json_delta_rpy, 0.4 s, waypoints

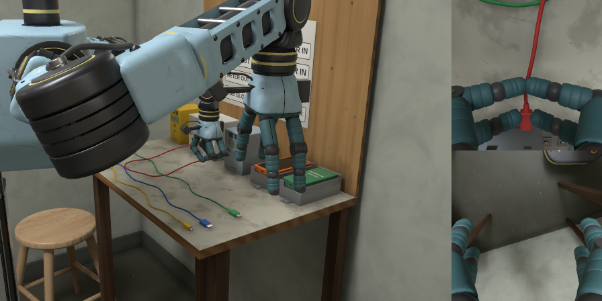R 353 -352 283, 0 0 -100, 0 100 0, 112, tips 19 -66 131, 19 66 131, -19 66 131, -19 -66 131. L 452 339 35, -3 -1 -100, -32 95 0, 0, tips 19 5 108, 19 -7 108, -19 -12 107, -19 11 107. Base. Camera 102 -947 520, 29 90 -32, 96 -29 2

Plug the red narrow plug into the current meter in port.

{"right": {"position": {"x": -0.1, "y": -0.5, "z": -0.3}}, "left": {"position": {"x": 12.8, "y": 6.8, "z": -2.8}, "rotation": {"roll": 0.2, "pitch": -0.2, "yaw": 0.5}, "thumb": {"thumb_x": 0.0, "thumb_y": -5.0, "thumb_z": -4.0}, "index": {"index_x": 0.0, "index_y": 9.3, "index_z": -6.7}, "middle": {"middle_x": 0.0, "middle_y": 6.3, "middle_z": -3.9}, "ring": {"ring_x": 0.0, "ring_y": -6.1, "ring_z": -3.6}}}
